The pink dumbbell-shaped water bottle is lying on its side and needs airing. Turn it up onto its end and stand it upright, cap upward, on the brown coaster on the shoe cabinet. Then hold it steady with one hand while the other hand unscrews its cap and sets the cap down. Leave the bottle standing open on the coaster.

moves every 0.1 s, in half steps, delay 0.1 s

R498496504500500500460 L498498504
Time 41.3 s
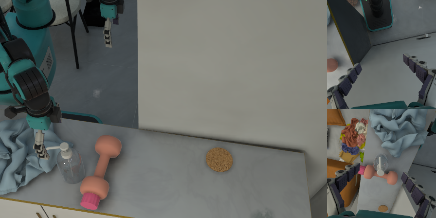C554 R431731387500600500511500599116e369637468 L465731503500600500511500599116e381637559

R503492503500506500460
R514484504501514503460
R526478501501526503460
R537476495502536505478
R546482491502544505500 L497496501
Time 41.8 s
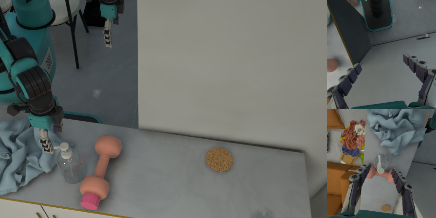C554 R433730387499600501519500598061e369637467 L465731503500600500511500599116e381637559

R550492483501550507500
R551502480499552506500
R553512476499552506500
R553518476499552506500
R553524476499550506500
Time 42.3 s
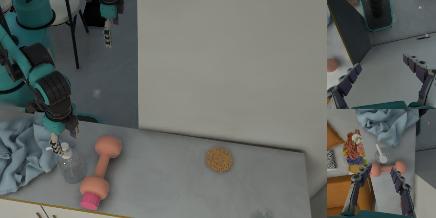C554 R443730383495600502551501586058e377639460 L465731503500600500511500599116e381637559

R551528480499550506500
R548532483499550506500
R546534486499552506500
R544536490501552507500
R543538493501552507500
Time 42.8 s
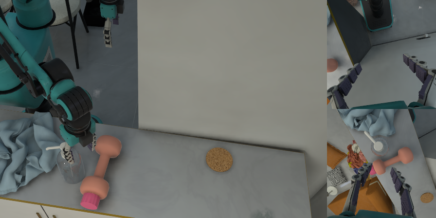C554 R453736379491599505577504564058e387644451 L465731503500600500511500599116e380637559

R542540495500552509500
R538542498498552508500
R535544501498550508500
R531544504499550506500
R529546505501550507500
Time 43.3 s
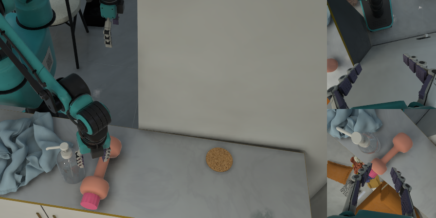C554 R461745378487599508594509534058e395650444 L465731503500600500511500599116e380637559

R523546508501552507500
R515546511501550507500
R507546514501548507500
R501542516501544507500
R497538516501538507500
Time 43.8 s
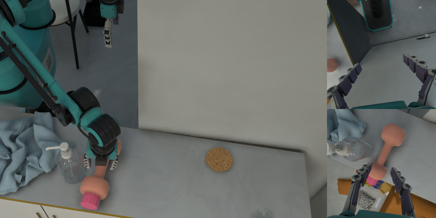C554 R465755379486598514599514501058e401655439 L465731503500600500511500599116e380637559

R495532515500534504500
R494522513500524504500
hold
R496502505
R497498503500502500500
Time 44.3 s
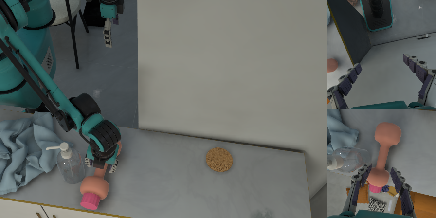C554 R465760382485598517597517483059e403657437 L465731503500600500511500599116e380637559

hold
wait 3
R498494504
R497492505
hold
hold
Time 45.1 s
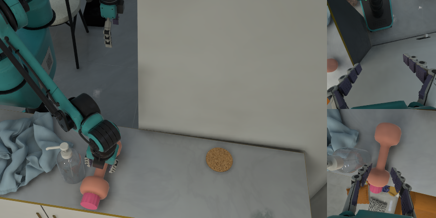C554 R465760382486598517597517482059e403657438 L465731503500600500511500599116e380637559

hold
hold
R494524508
R491550515
R488574521
R488578521
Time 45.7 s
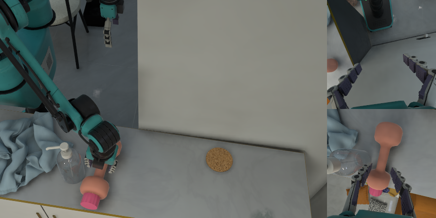C554 R464765383486598517597517482058e403658437 L465731503500600500511500599116e380637559

R489572519
R488562516
R490550513
R491538509
R495522506
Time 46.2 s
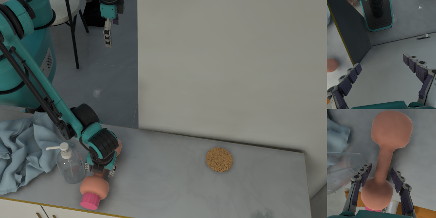C554 R462778386486598517597517482059e407661435 L465731503500600500511500599116e380637559

hold
hold
R498498504500500500463
hold
hold
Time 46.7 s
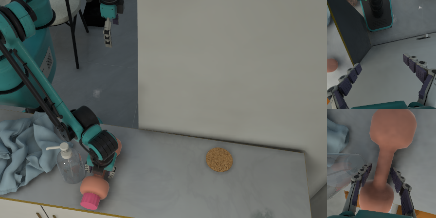C554 R462781386486598517597517482055e408663434 L465731503500600500511500599116e380637559

hold
hold
hold
R499492502
R505476503497496497500
R514458502495492491500
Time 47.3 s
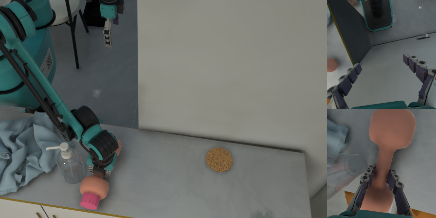C554 R462781386485598517597517482032e408663434 L465731503500600500511500599116e380637559

R525450503492486488500
R533456504490484484500
R527470504492486488500
R517484501495492491500
R506490501 L499498502
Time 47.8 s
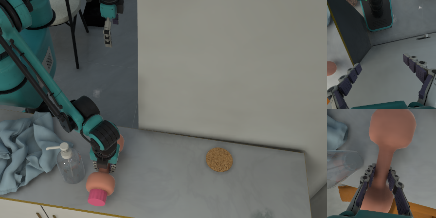C554 R467774387492599511599510490032e405659438 L465731503500600500511500599116e380637559

hold
hold
hold
R514490504494492493500
R530482503492484485500
R549474503487476476500
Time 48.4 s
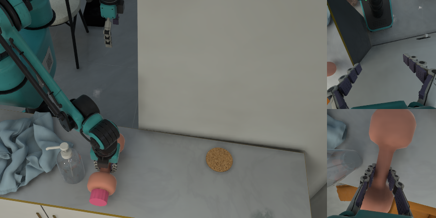C554 R468773386493599511599508491032e405658439 L465731503500600500511500599116e380637559

R560468504483472470500
R568468505480468467500
R571468504481466465500
R573470505479466464500
R573470505479466464500
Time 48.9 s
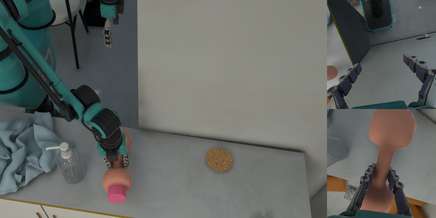C554 R479769387510599500599490510032e403654443 L465731503500600500511500599116e380637559

R574472506479466464500
R574472508479466464500
R574472508478466466500
R575472509477466465500
R577472509477466465500
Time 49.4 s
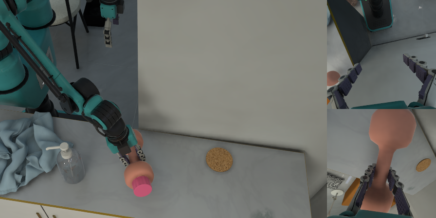C554 R494764387534594493589471535032e401652446 L465731503500600500511500599116e381637559

R576474511475466464500
R576474511475468464500
R578472512475468464500
R579472515474468466500
R581472516474468466500
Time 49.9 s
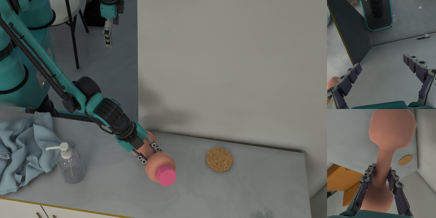C554 R509760389556582488570460559032e403653447 L465731503500600500511500599116e380637559

R580472517472470465500
R582472518472470465500
R583474521472470465500
R585474522471470467500
R586476524469472466500
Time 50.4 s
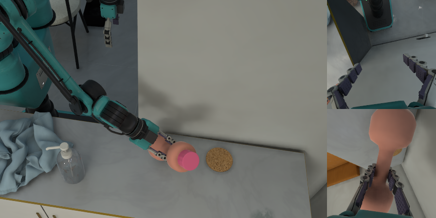C554 R526755392576565489547459579032e408656446 L465731503500600500511500599116e380637559

R588478525469472466500
R588480528468474465500
R590482529467474467500
R593484532467476467500
R594488535467476467500
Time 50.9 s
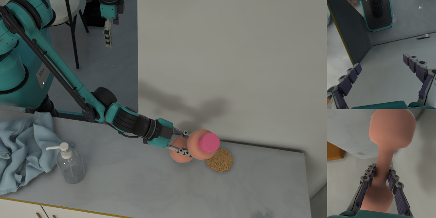C554 R543752396589544493522469593032e416664444 L465731503500600500511500599116e380637559

R591496536467478467500
R587502536468478470500
R580508533469482472500
R572510531473484477500
R560510528477486478500
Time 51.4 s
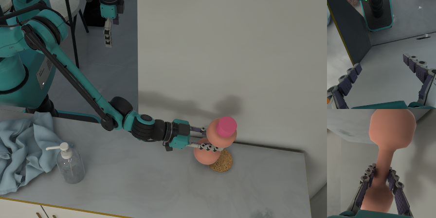C554 R561752402597524500503488599032e427676442 L465731503500600500511500599116e380637559

R546508524482490483500
R528504515
R513500510494496495500
R504496506
hold
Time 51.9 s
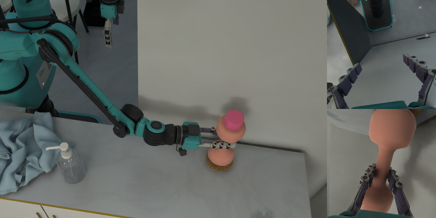C554 R570754406599514504496500600032e433686441 L465731503500600500511500599116e380637559

hold
hold
R497508501
R496520498
R496526498501500498500
R498522499
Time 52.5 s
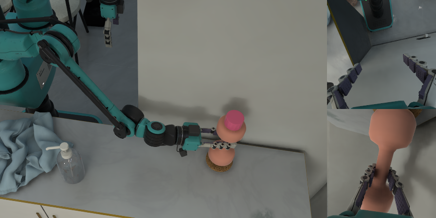C554 R570755406599514504496500600032e433687441 L465731503500600500511500599116e380637559

hold
hold
hold
R497498503500500500540
R499498502500500500540
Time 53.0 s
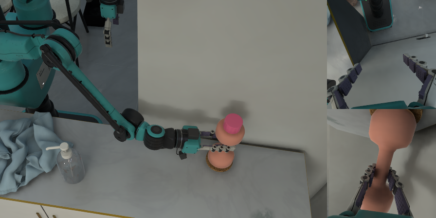C554 R570759406599513504496500600032e434690440 L465731503500600500511500599116e380637559

R499496502500500500540
R499496502500500500540
R497494503500500500532
hold
hold
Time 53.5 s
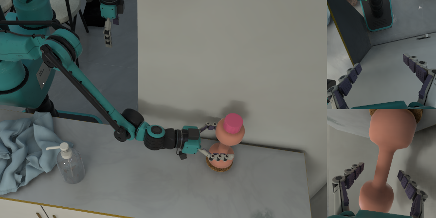C554 R570759406599513504496500600107e434690440 L465731503500600500511500599116e380637559

hold
R499492502
R499474502498500499500
R501450503
R500434504
R500428504
